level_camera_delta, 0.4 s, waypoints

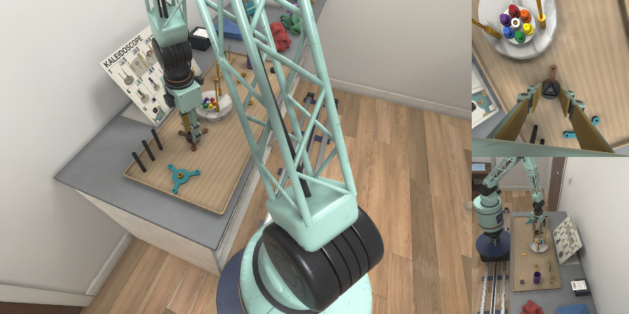R -174 676 597, 0 100 0, 61 0 -79, 47. Base. Camera 718, 0 82 57, 100 0 0

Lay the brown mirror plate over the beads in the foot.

R509354523500494500492 B500500500
